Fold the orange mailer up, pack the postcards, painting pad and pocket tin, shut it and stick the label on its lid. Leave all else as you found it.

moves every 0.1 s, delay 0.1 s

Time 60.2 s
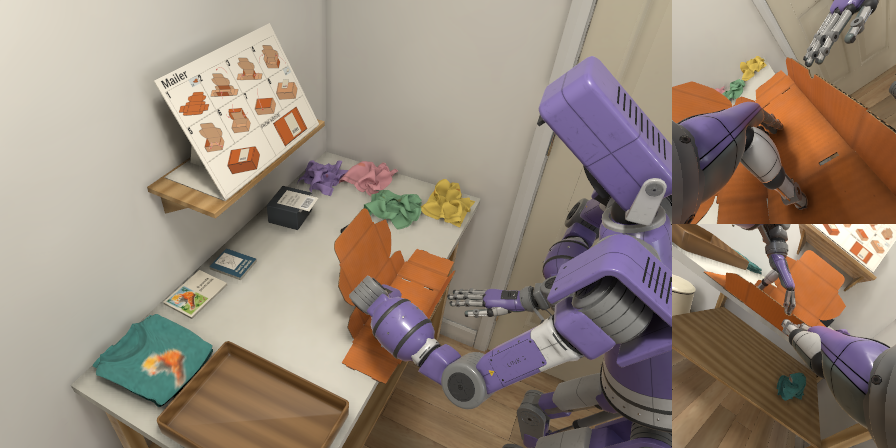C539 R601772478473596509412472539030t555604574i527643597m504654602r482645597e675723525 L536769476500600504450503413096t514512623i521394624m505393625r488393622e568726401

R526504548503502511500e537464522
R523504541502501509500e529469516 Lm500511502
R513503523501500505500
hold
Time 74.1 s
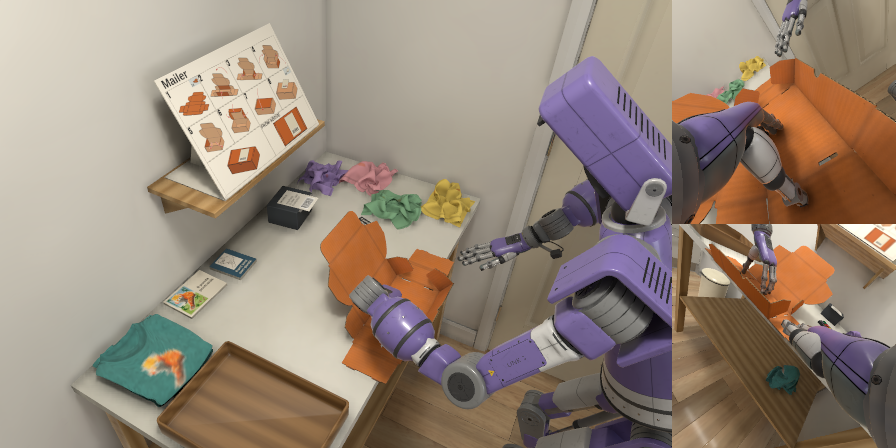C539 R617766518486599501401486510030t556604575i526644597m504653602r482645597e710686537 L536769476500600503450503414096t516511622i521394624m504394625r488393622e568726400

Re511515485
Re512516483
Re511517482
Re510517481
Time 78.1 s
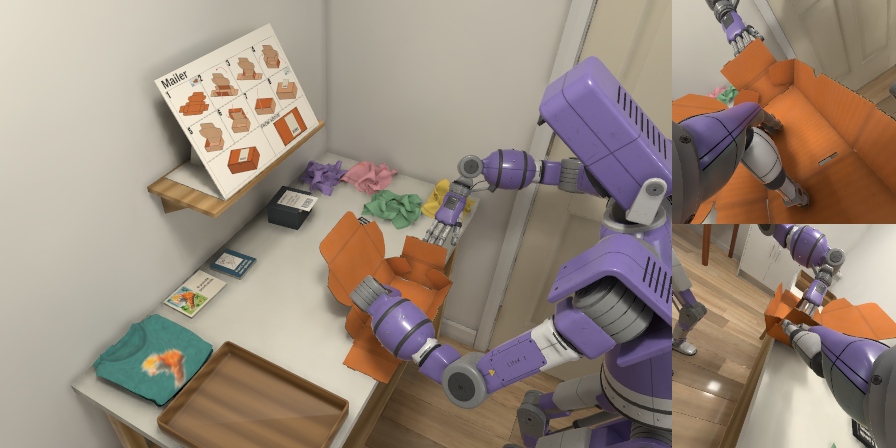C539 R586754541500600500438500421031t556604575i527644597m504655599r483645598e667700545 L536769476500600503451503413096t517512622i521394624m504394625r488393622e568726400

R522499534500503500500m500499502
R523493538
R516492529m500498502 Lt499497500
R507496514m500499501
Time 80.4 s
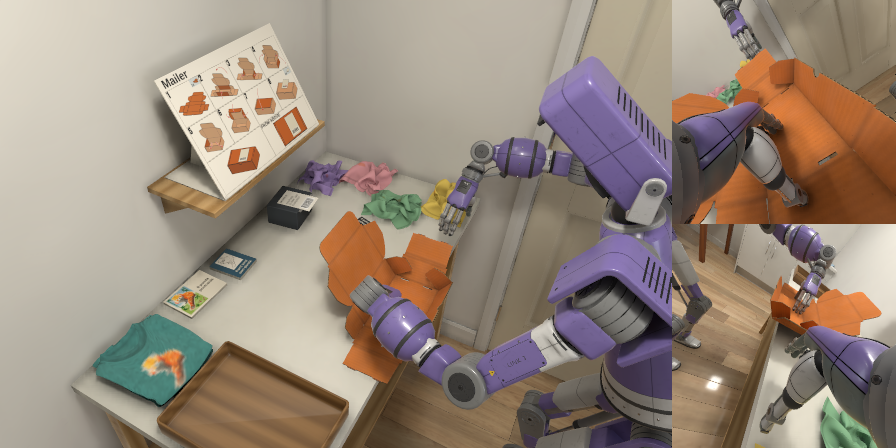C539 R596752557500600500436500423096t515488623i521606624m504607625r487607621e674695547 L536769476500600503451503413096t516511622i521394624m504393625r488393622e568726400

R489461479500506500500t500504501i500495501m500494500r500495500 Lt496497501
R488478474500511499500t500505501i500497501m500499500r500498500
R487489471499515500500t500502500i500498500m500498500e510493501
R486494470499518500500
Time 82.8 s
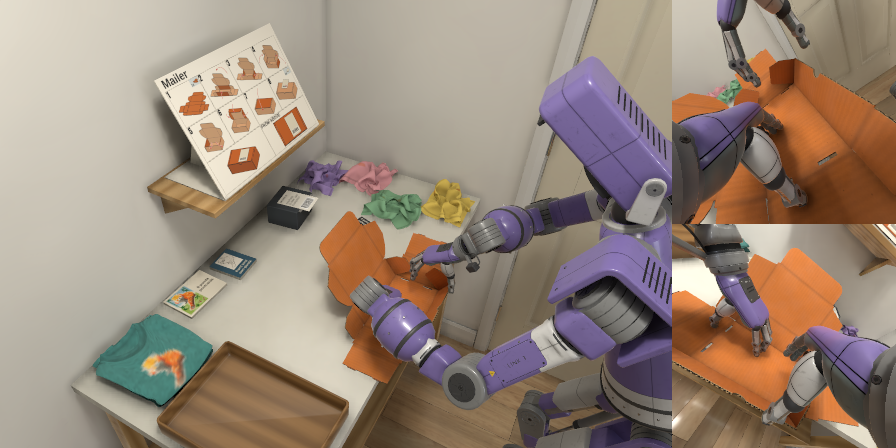C539 R565750490500600500413500549089t516495624i521599625m504599625r487600621e644720524 L536769476500600503451503413096t515510622i521394624m504393625r488393622e568726400

R496541503e509506497
R493532505
R489521506
R488514506
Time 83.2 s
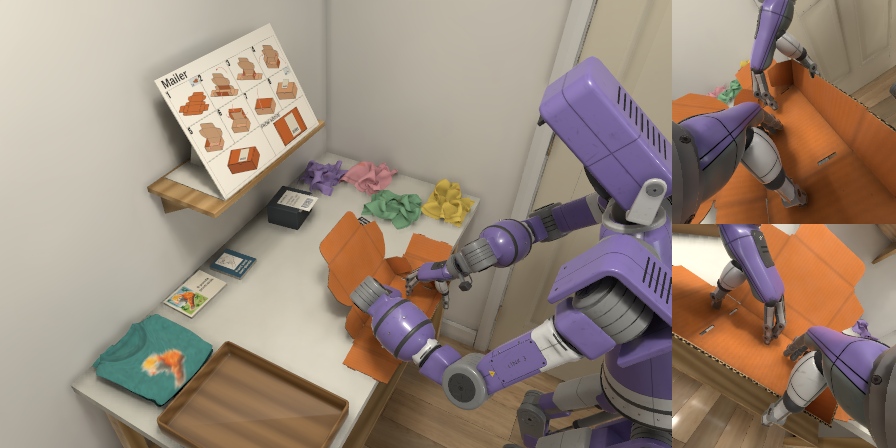C539 R563766491500600500413500548091t515493624i521599625m504599625r487600621e647723522 L536769476500600503451503413096t515510622i521394624m504393625r488393622e568726400

R491511505t499501501
R497512503
R499509501
Rt500502500m500502501
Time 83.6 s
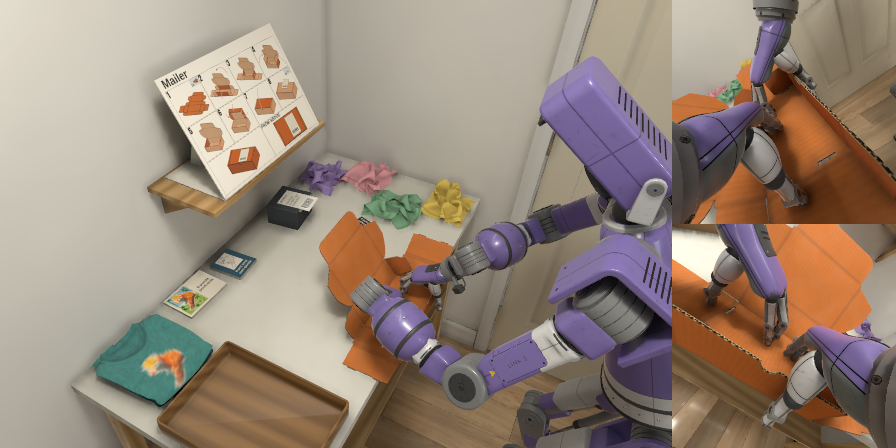C539 R560769493498600501412498548090t515493624i521599625m504597624r487600621e647724521 L536769476500600503451503413096t515510622i521394624m504393625r488393622e568726400

Rt500502500
Rm500503502
Rm500504502
Rm500505502 L501507497m503508502
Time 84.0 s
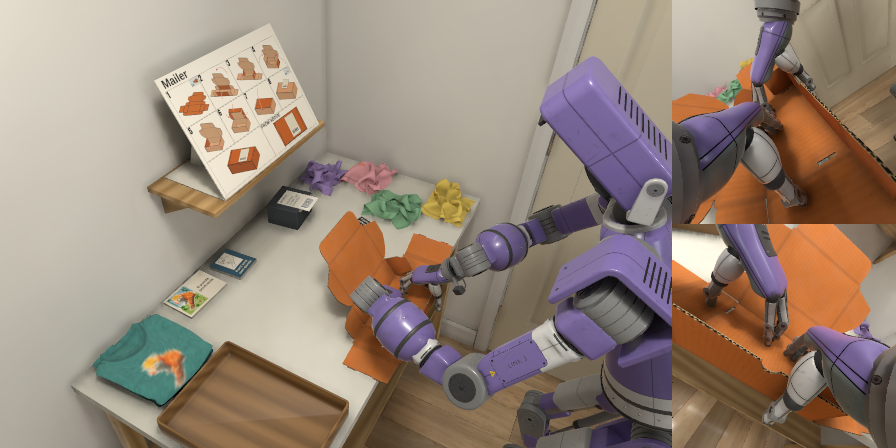C539 R560769493497600501413497548088t515495624i521599625m504597624r487600621e647724521 L536769476500600503451503413096t515510622i521394624m503393625r488393622e568726400

L503488497497499499500
Rt501500500m500506502 L505467496497497499500m503508501
Rm500507502 L503455497498495499500t502502501m500499499
L502459496498493497500t504504501m498494499
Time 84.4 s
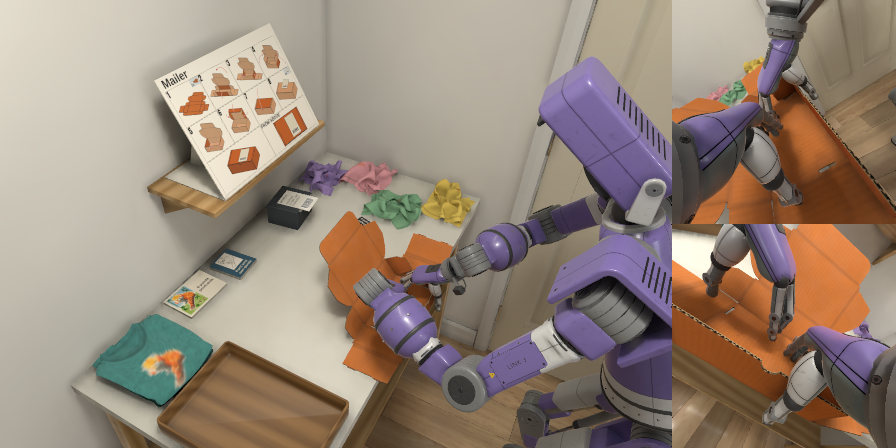C539 R560769493497600502413497548088t515495624i521599625m504596625r487600621e647724521 L537760474501600501454501411095t511508622i521394624m506401627r488393622e568726399

Rm500508501 L498475494499489495500m498493499
Rm500509501 L493488492499485493500
L492496490500483492500
Rm500510500 L492498490500483492500
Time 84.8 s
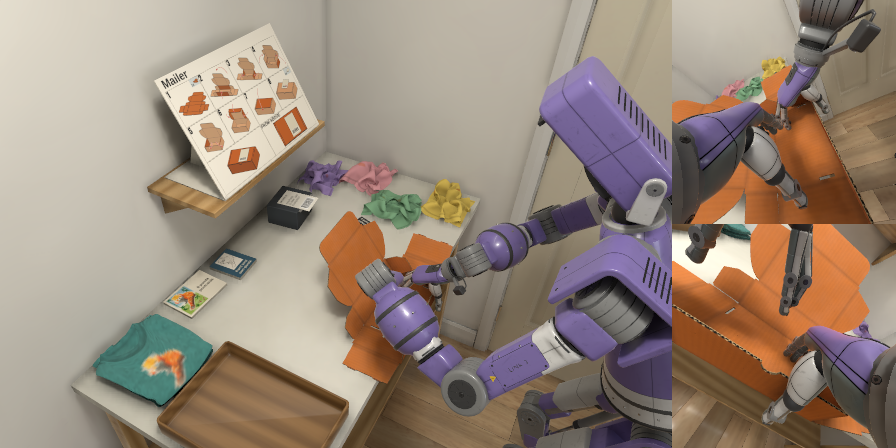C539 R560768493497600502413496548088t515495624i521599625m504597626r487600621e647724521 L537750471508600500471503404096t515512623i521394624m504394626r488393622e567725397

L492498489500483492500
Rm500511500 L491498489500483492500
L491498489500483493500
Rt499499500m500504501 L492498490499483493500
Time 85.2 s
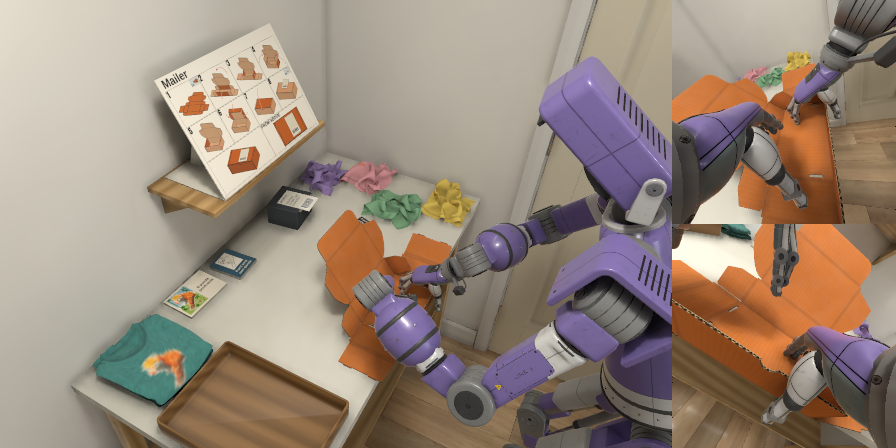C539 R560769493497600502413497548091t515495624i521599625m504603625r487600621e647724521 L534748467519598504496505400096t515512623i521394624m504394626r488393622e569727392

L492498490499483492500
Rm501502501 L492498490500483492500
L492498489500483492500
Rt500501500m501501501 L493498489500483493500
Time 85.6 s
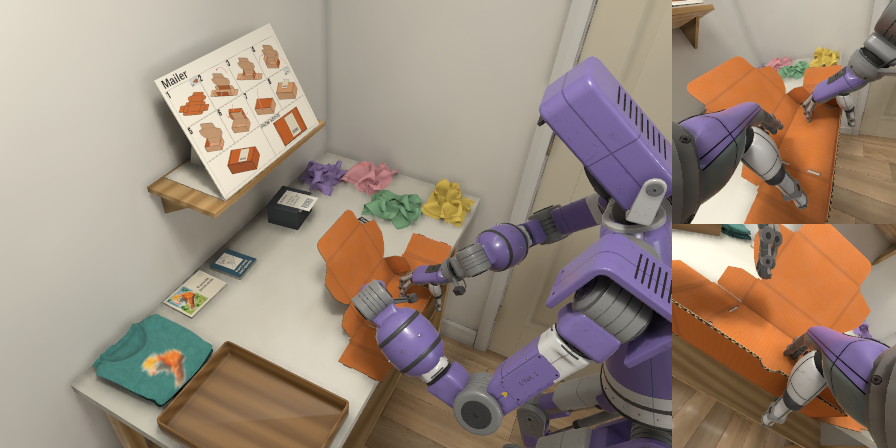C539 R560769493497600502413496548093t515493624i521599625m504603625r487600621e647724521 L531747463528595510521504402096t515512623i521394624m504394626r488393622e571728389

L493498489500483493500
Rm500500501 L492498489500483492500
Rm500499501 L492498490500483492500
L493498490500483493500
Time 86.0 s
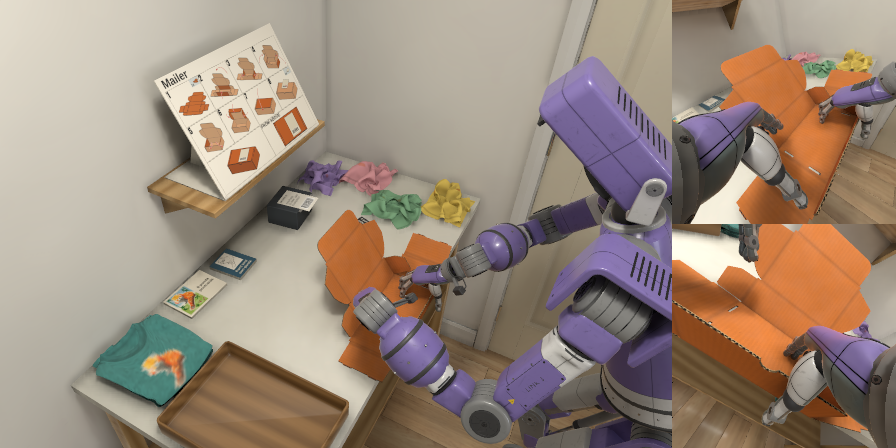C539 R560769493497600502413496548092t515494624i521599625m504602625r487600621e647724521 L529746458535592518545500411096t515512623i521394624m504394626r488393622e574730386

Rm500499501 L493498489500483493500
R502507500m500498501 L493498489500483493500
Rt500501500 L493499489500483492500
Rt500501501m501497502 L493498489500483492500
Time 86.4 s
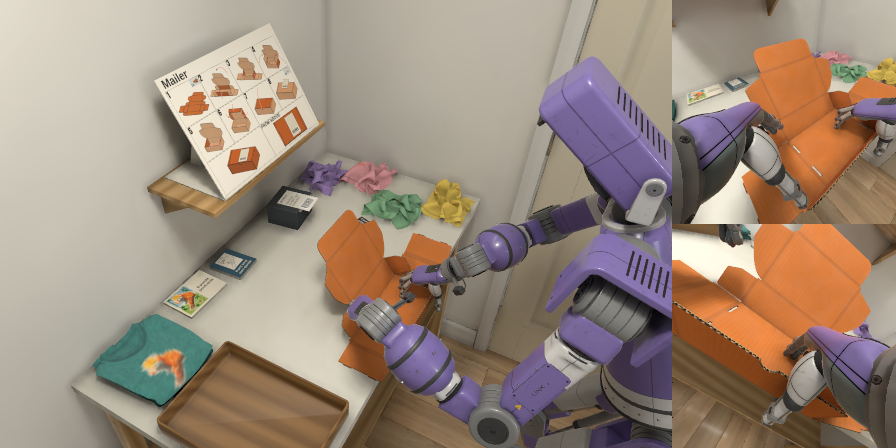C539 R560769493497600502413496548092t515494624i521599625m504602625r487600621e647724521 L526744454539588527566494425096t515512623i521394624m504394626r488393622e577732384

Rm501496502 L493498489499483492500
L493498489499483492500
Rt500501500i500498500m500498501r500498500 L493498489500483492500
Rt500506501i500495501m500497500r500494500 L494498490500484493500
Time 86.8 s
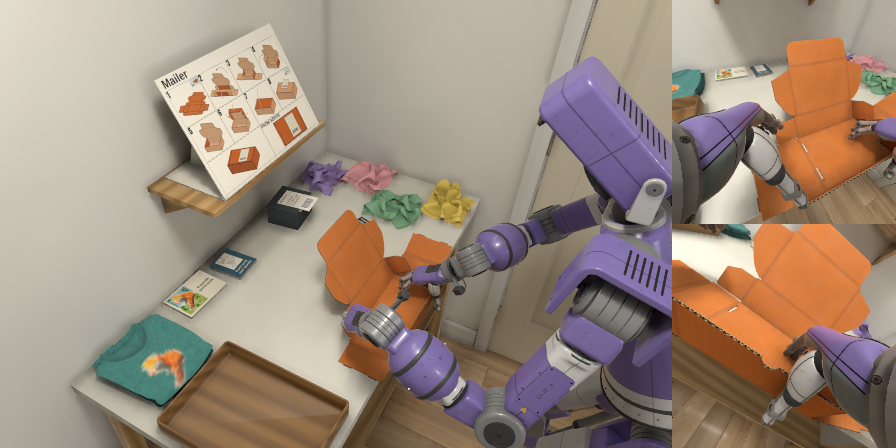C539 R560769493497600502413496548091t515494625i521599625m504602625r487600621e647724521 L523743449541583537581486443096t515512623i521394624m504394626r488393622e580733383

Rt500513502i500492501m500495500 L496499493500490496500
Rt500514502i500492501m500494501
Rt500506501i500495501m500496501 L499500500500499500500
Rt500499500m500496501r500498500
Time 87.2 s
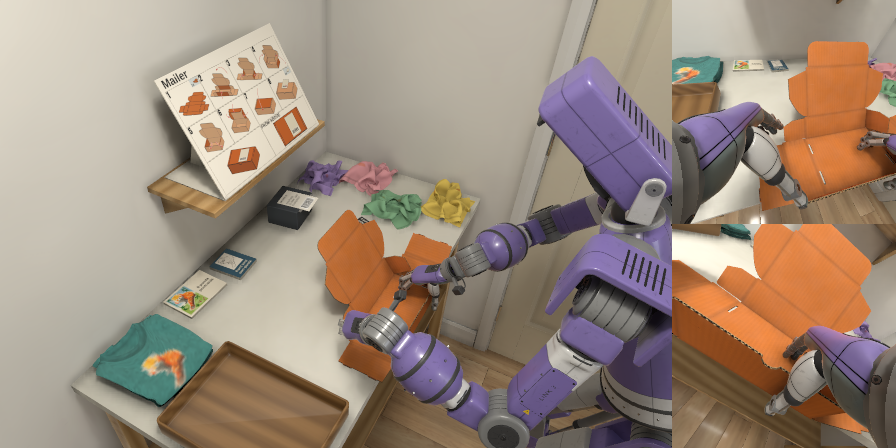C539 R559769493497600502413497548077t515506627i521595626m504601624r487595621e647724521 L522743447540581542587482453096t515512623i521394624m504394626r488393622e581733382

Rt500495499i500498500
Rt500494499m500497501
Rt500495499i500499500
Rt500496499 L500500501
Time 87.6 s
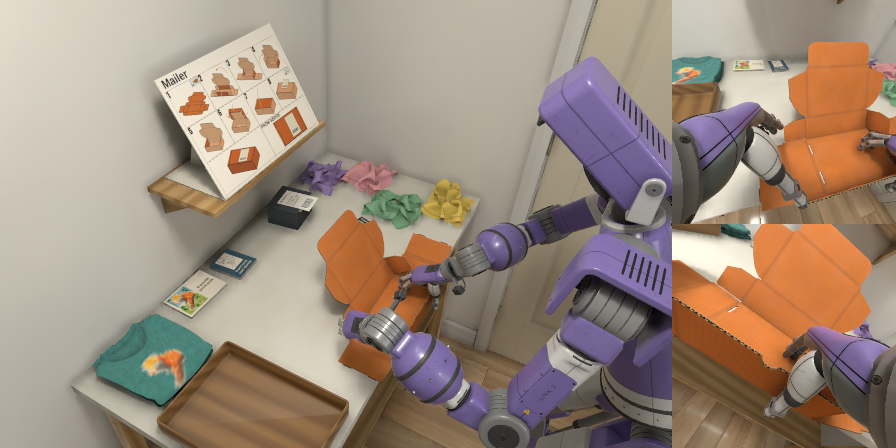C539 R559769493497600501413497548083t515501626i521595625m504601624r487593621e647724521 L522742447540581543587482454096t515512623i521394624m504394626r488393622e581733382

Rt500497499
Ri500499500m500497501
Rt500498500
Rr500499500
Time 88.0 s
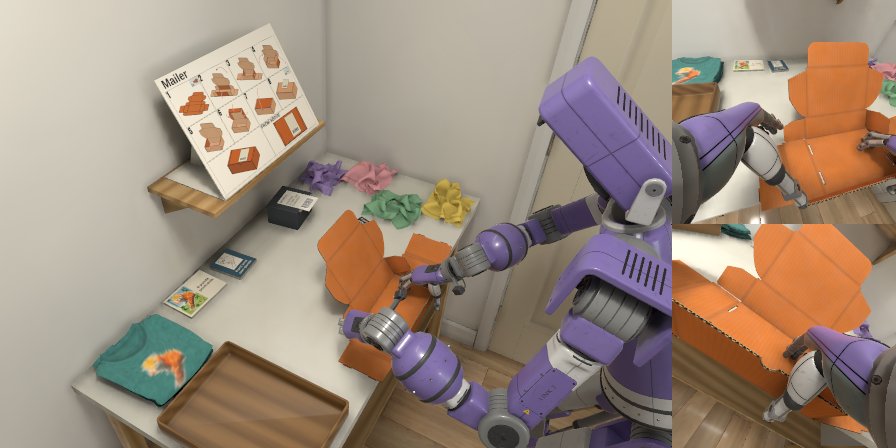C539 R559769493497600501413497548087t515497625i521596625m504602624r487593621e647724521 L522742447540581542587482454096t515512623i521394624m504394626r488393622e581733382

hold
Ri500499500 Lt500501500i500498500
Lt500507497i500492496m500495497r500498499
Lt498514492i500484490m500487492r500491495
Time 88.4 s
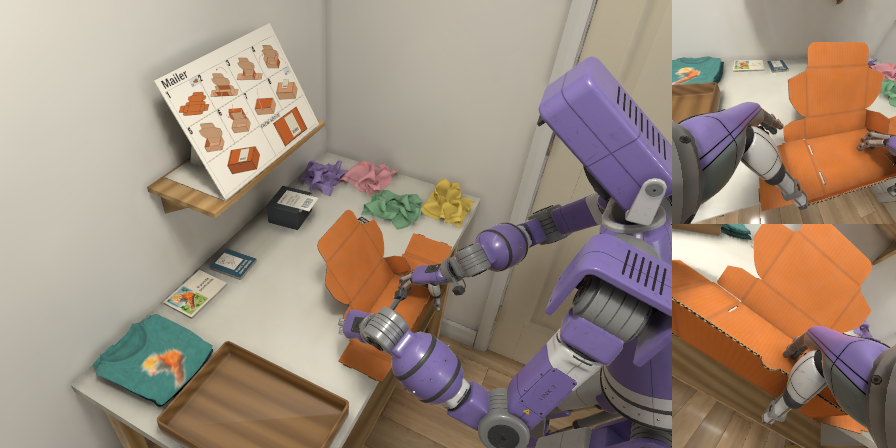C539 R560769493497600502413497548089t515495625i521596625m504602624r487592621e647724521 L522742447540581542587482454096t515513623i521393624m504393625r488393622e581733382

Lt501519488i500481487m500484489r500488492
Lt502517488i500484487m500485489r500481486
Lt500510491i500490491m500491492
Lt502505495m500492494r500490492
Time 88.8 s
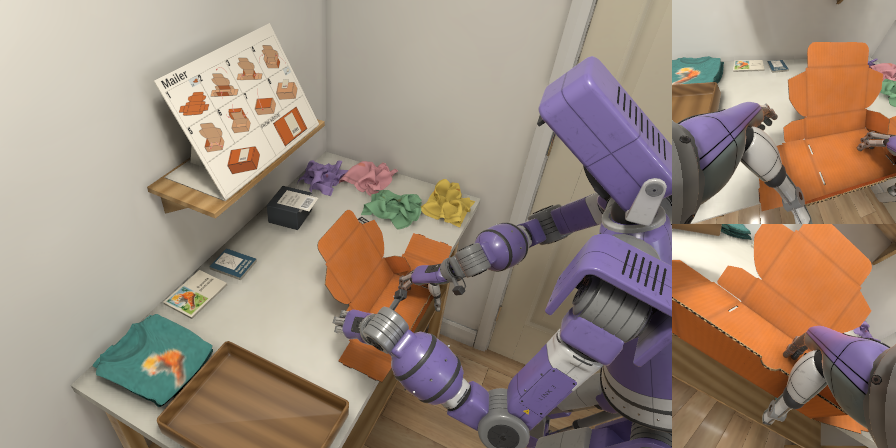C539 R560769493497600502413497548089t515495625i521596625m504602624r487592621e647724521 L522742447540581542587482454096t516534610i521373610m504375613r487376610e581733383

Lt499502497
Lt499501499m500497498
Lt486492506i503504505m500504505r497501503
Lm500504506r496500502
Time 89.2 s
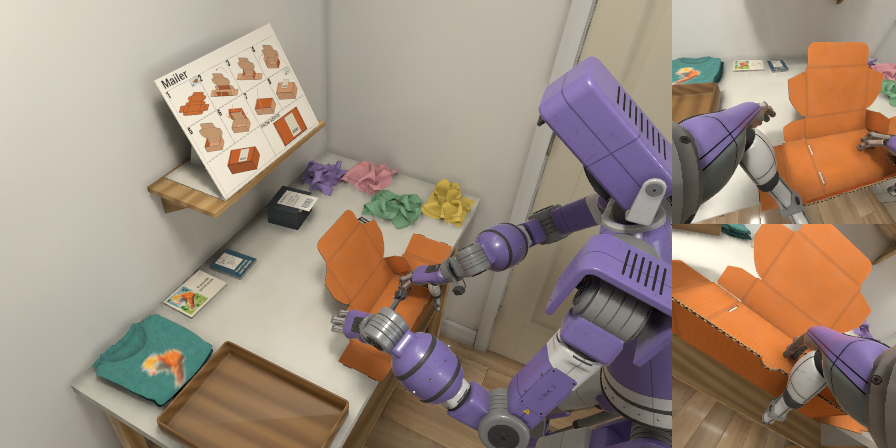C539 R560769493497600502413497548089t515495625i521596625m504602624r487592621e647724521 L522742447540581542587482454096t514536607i521370607m504370609r487370605e581733382

Rm500497501 Lt488492505i502504504r497499501
Lt491494502i501499500m500498501r499496498
Lt494495502m500496500
Lm500496500r500496498
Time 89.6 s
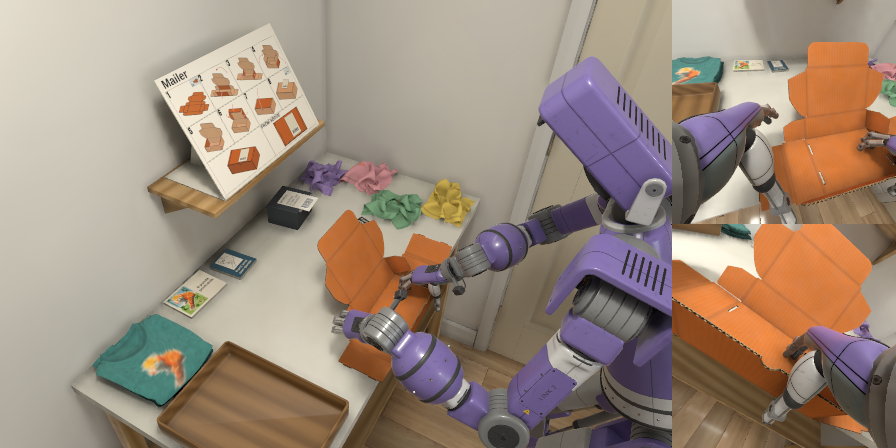C539 R560769493497600501413497548089t515495625i521596625m504602624r487592621e647724521 L522742447540581542587482454096t498526613i524373611m504372614r484367606e581733382

Li500498499m500496499r499497498
Li500498499m500496499r499497498
Li500498498m500495498r499497498
Li500497498
Li500498499m500496499r500498499
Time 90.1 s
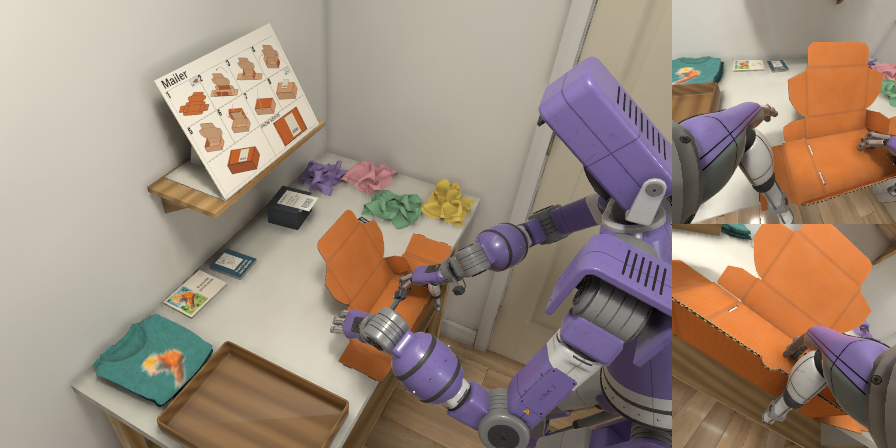C539 R560769493497600501413497548089t515495625i521596625m504602624r487592621e647724521 L522742447540581542587482454096t496523615i524370610m504365613r483362603e581733382

Lm500496499r500498499
Lm500496499r500497498
L493507506498500496500m500496498r500497498
L481520515495498490500m500496497r500497497
L477527522494497487500m500495497r500497497
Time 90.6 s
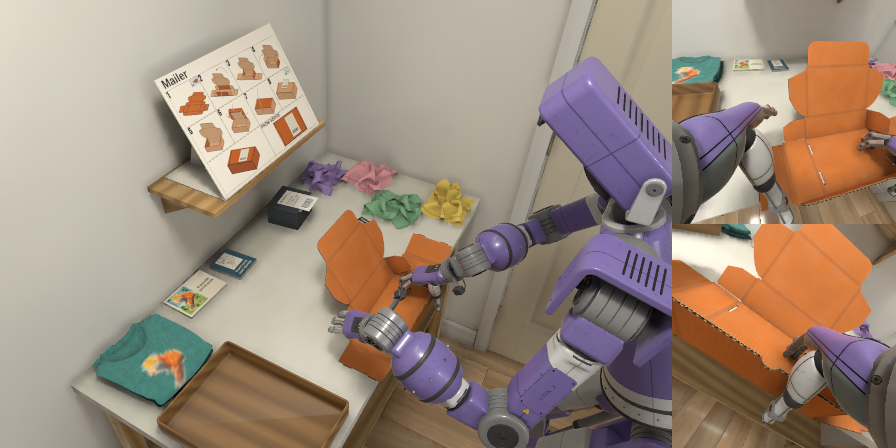C539 R560769493497600501413497548089t515495625i521596625m504602624r487592621e647724521 L521743448541581542586480454096t496523615i524368609m504358610r482358600e580733383

L483524524495498489500i500499500r500498498
L494518523496498492500m500497498
L506512521m500496497
L513509521i500498498
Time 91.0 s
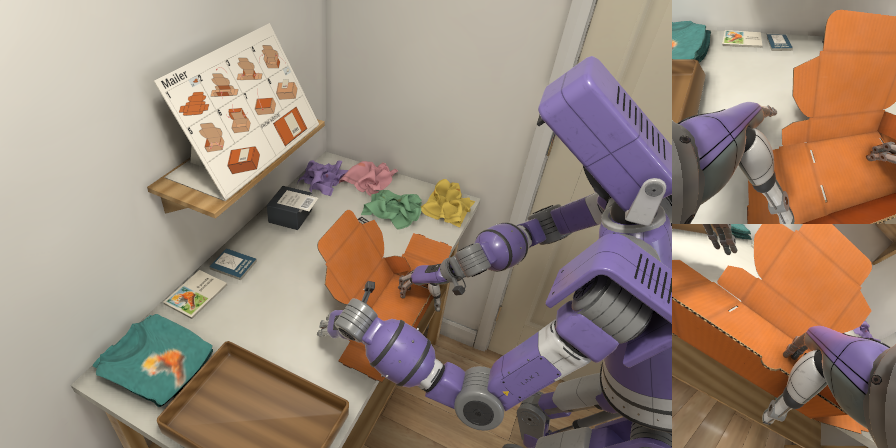C539 R560769493497600501413497548089t515496625i521596625m504602624r487592621e647724521 L515753457553576537583462459096t496523615i524368609m504353607r482355597e572729393

L515508521m500497497
L516505518501499501500m500497497
L517503509501497501500e517509504
L518502502500496501500
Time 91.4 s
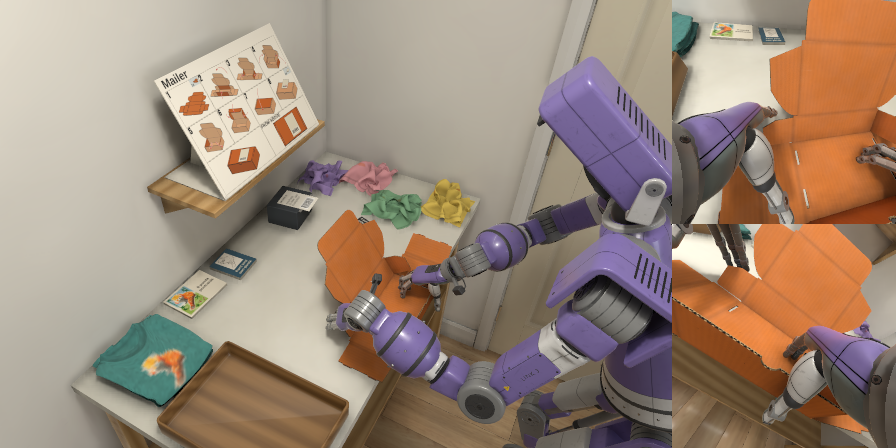C539 R560769493497600501413497548089t515496625i521596625m504602624r487592621e647724521 L521755465553576538583462459096t496523615i524368609m504348603r482355597e576731397

L517501498500495501500
L518501498500493501500i501495496e517509485
L519502500501490502500i501495496e519509483
L518503502501490503500i500496495e521508485
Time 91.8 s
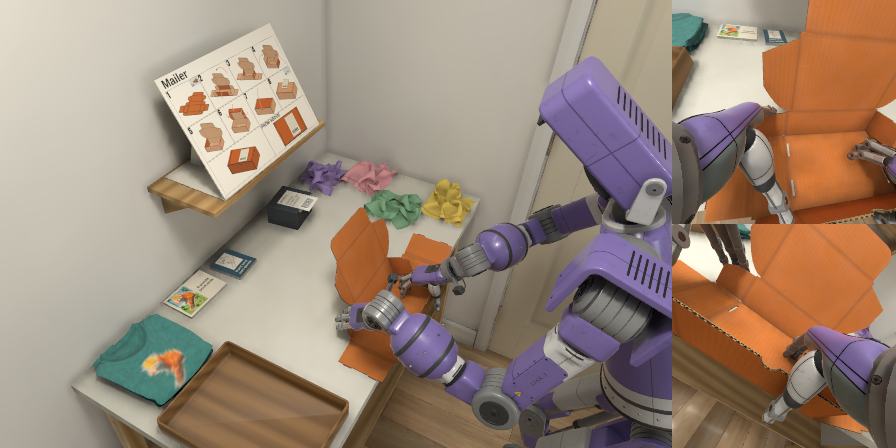C539 R560769493497600501413497548089t515496625i521596625m504602624r487592621e647724521 L528755465547577543587465466096t496523615i526364606m504347602r482355597e584735394

L516503503502490504500i498499498e519506485
L513504502502493506500i495508507e517504485
L509505501502496507500i495507507r500501501e516504488
L505506501502498507500r501501502
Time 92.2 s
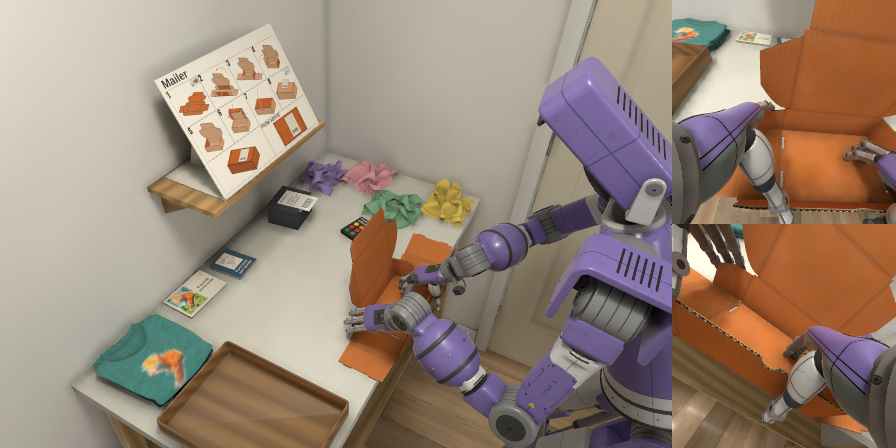C539 R560769493497600501413497548089t515496625i521596625m504602624r487592621e647724521 L534756466535579550594473478096t496523615i525361602m504347602r482355597e592738388

L503507501502500507500r501501502
L502507501501501506500r502502502
L502508501501501506500t499500500r502500499
L501507501501501504500t494499499r503497496
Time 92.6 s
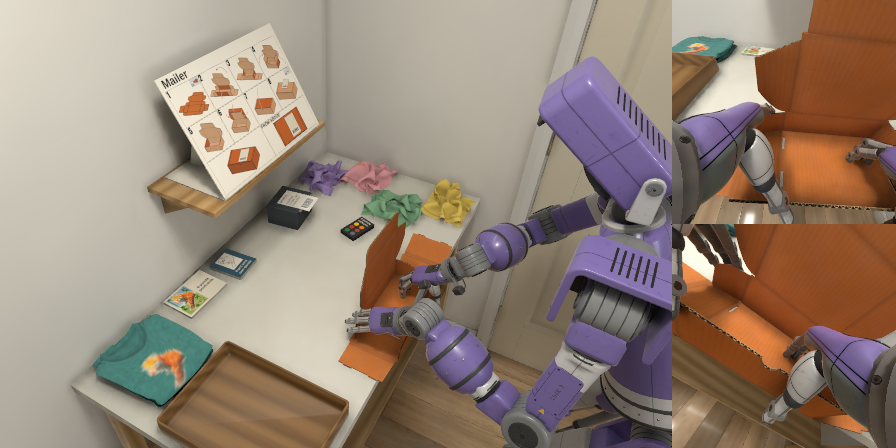C539 R560769493497600501413497548089t515496625i520596625m504602624r487592621e647724521 L535758466525581553596484479096t496524614i522364605m504347602r482355598e597739385

Rt500499499i500501500r500504500 Lt493499498r503498497
Ri500503500r500508500 L500505501t491497498r500501501
L500504501500500500500t493496499r498502502
Rt500499500i501503500 Lt498496501r498501502
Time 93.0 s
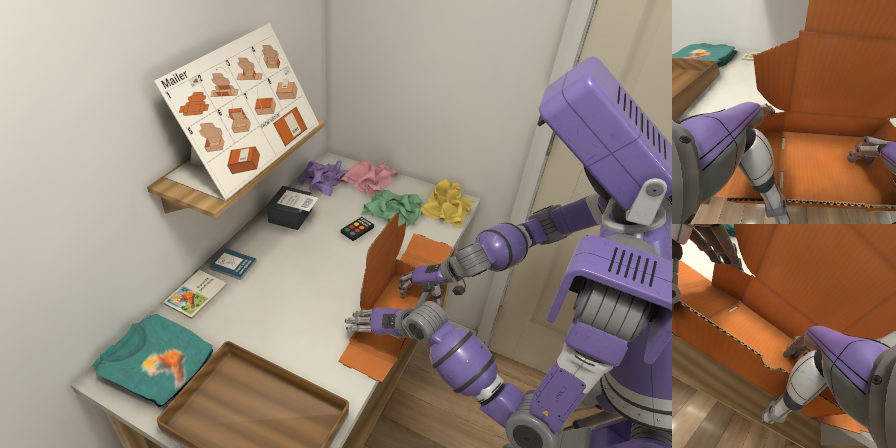C539 R560769493497600501413497548089t515495624i521597625m504602624r487596622e647724521 L535759466522581554597488479096t491525612i522364605m504347602r485354595e599740384

Rm500496502 Lt500496502
Rm500495502
hold
R502506500m500494502
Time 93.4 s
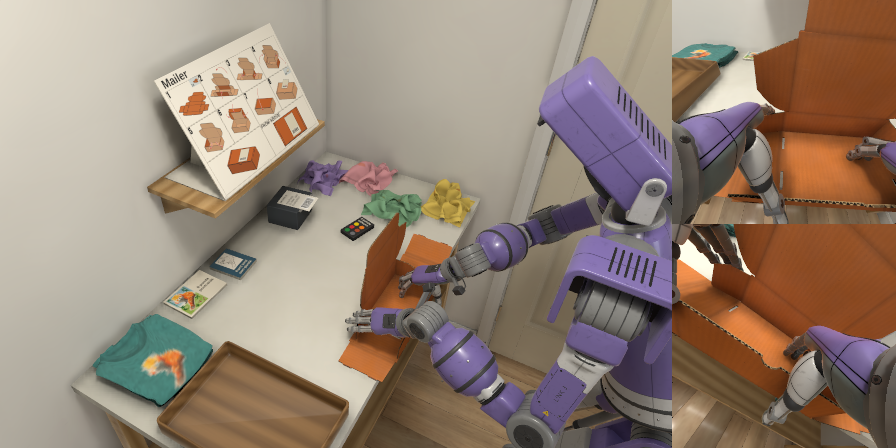C539 R560769493497600502413497548092t515494624i521600625m504602624r487600621e647724521 L535759466522581554597488479096t490525611i522364605m504347602r483354597e599740384

R500503501
R498498502m500494502
R501493500m500494502
R506488497m500495501
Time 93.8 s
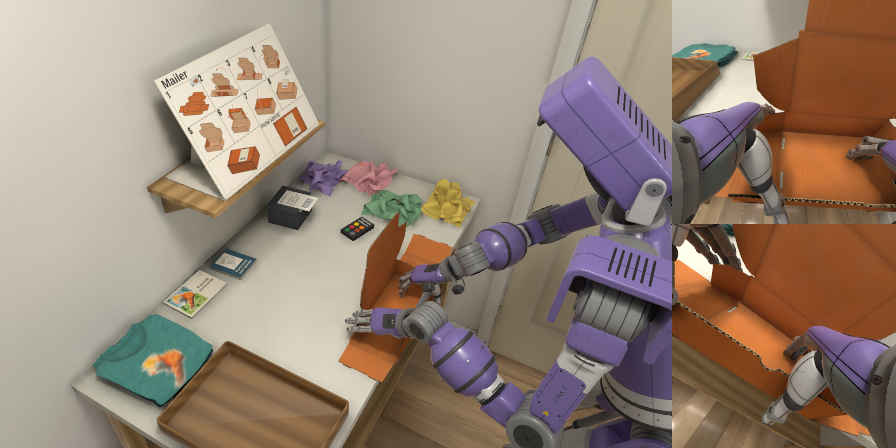C539 R559768493498600501412498548091t515494624i521600625m504600626r487600621e646724521 L535759466522581554597488479096t491525612i522364605m504347602r483354597e599740384

R508476496m500501500
R506465497m500503499e493490509
R503457499
R502457499m500502499
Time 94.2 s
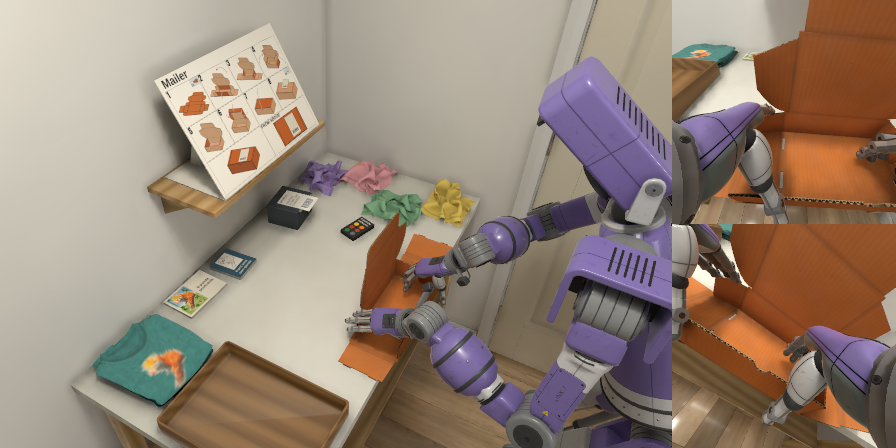C539 R562759492499600500413499548089t515494624i521600625m504597626r487600621e645722523 L535759466522581554597488479096t491525612i522365606m504347602r483354597e599740384

R501470499
R500488499
hold
hold
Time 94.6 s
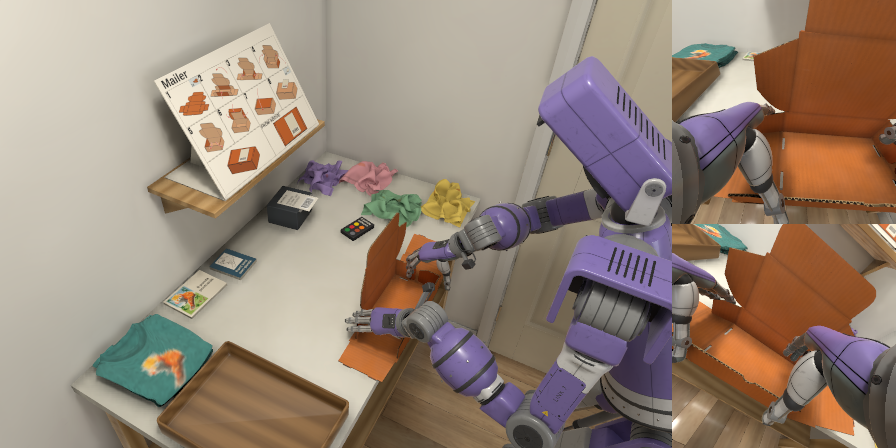C539 R562747491499600500413499548090t515494624i521600625m504599625r487600621e642719525 L535759466522581554597488479096t491525612i522365606m504347602r483354597e599740384

R507486516500492500500t500502500i500497500m500498500r500498500
R515472531500485500500t500507500i500492500m500493500r500492500
R519467540500481501500t500512500i499487500m500488500r500487500
R518475537500481501500t500511500i500488500m500488500r500487500
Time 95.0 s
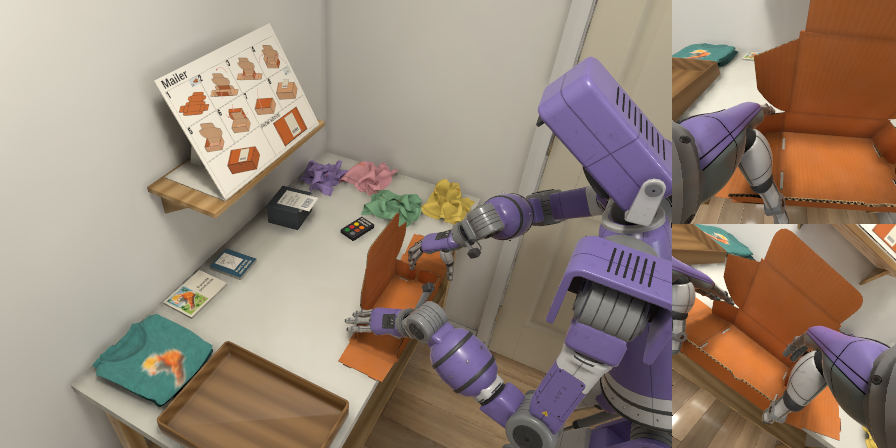C539 R565741498499600500408499539084t515497625i521596625m504596625r487597621e647714531 L535759466522581554597488479096t491525612i522365606m504347602r483354597e599740384

R515485534500482503500t500511500i500489500m500488500r500489500e542471528
R514493533500482505500t500504500i500495500m500495500r500495500
R513498531499482506500t500503500i500497500m500496500r500497500
R512499532499481506500t500499500m500499500
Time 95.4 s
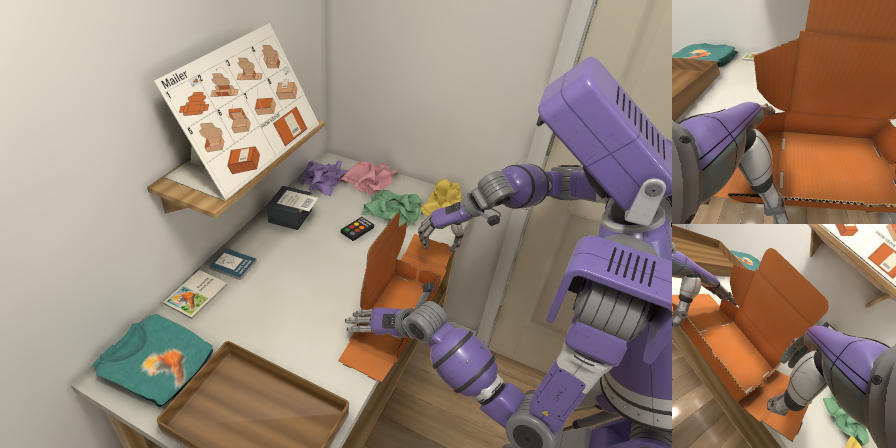C539 R572733512495600500401495513057t515510625i521581625m504582625r487582621e664703543 L535759466522581554597488479096t491525612i522365606m504347602r483354597e599740384

R512500532500482506500t500507500i500495500m500497500
R513501531500482506500t500501500i500499500m500499500
R512503529498483507500t500505500i500497500m500498500
R510506527497483508500t500499500i500502500m500501500
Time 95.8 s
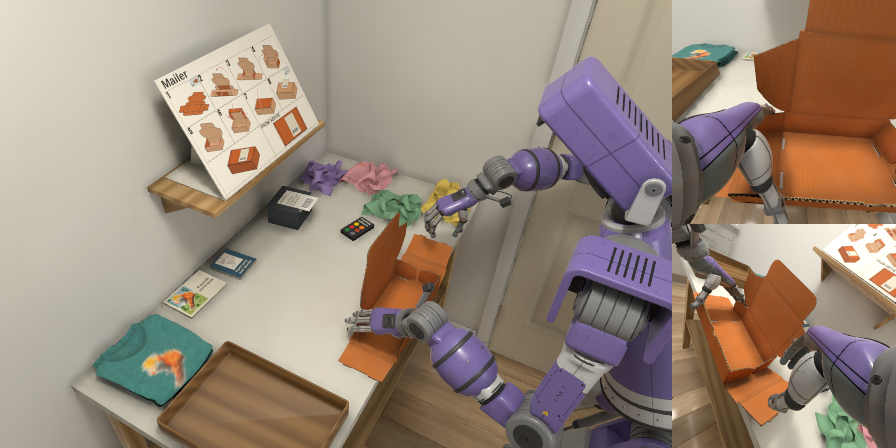C539 R577733525487599498402487486050t515514625i521578625m504580625r487581621e679692547 L535759466522581554597488479096t491525612i522365606m504347602r483354597e599740384

R508511525496484509500
R507514523496485510500t500499500m500501500
R507516521495485511500
R507516520494485511500
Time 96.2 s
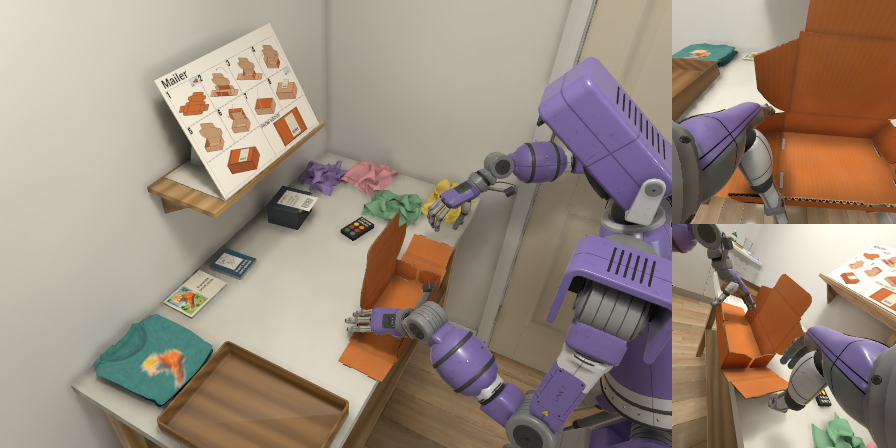C539 R580737535476596488410473465052t515513625i521580625m504581625r487581621e686689547 L535759466522581554597488479096t491525612i522365606m504347602r483354597e599740384

R506517520494485511500
R505518519494485511500
R505518516495486510500
R504518513495488509500
